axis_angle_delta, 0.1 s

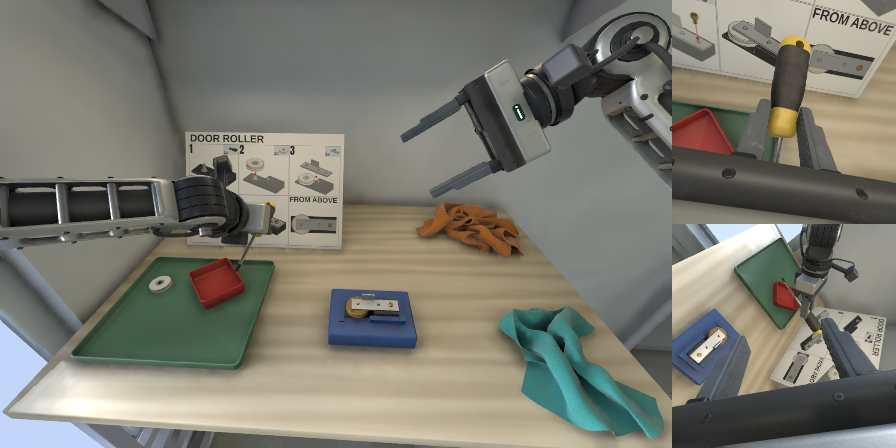R 440 -183 337, 16 82 -56, 47 43 77, 70. L 605 70 151, 71 -19 -68, -26 -97 0, 26. Base. Head -9 34. Camera 127 -14 470, 81 -13 -57, -16 -99 0

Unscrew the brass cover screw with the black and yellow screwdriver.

right position: 0.1 -0.5 -1.1; rotation: 0.31 0.90 -0.29 9.2
left position: -0.8 -2.6 0.9; rotation: -0.04 -0.08 -1.00 9.3; gripper: 1.6
base: 0.0 0.0 0.0
head: 0.1 0.0
